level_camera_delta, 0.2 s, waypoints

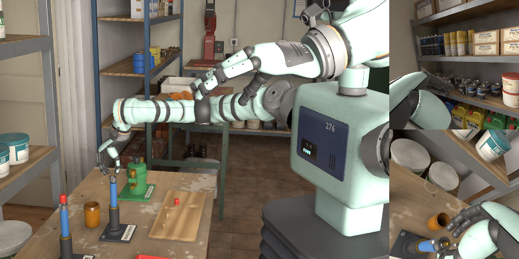R -241 500 1207, 20 97 -11, -86 23 46, 28, tips 13 20 104, 20 60 105, 5 60 105. L 40 109 523, -67 68 31, 63 29 72, 81, tips 13 10 103, 18 -89 104, 3 -89 105. Base. Camera 719, 1 29 96, 100 -3 0

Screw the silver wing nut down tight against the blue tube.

R502490501500444500501t500499501i500500500m501500500 L500500501 B500500500
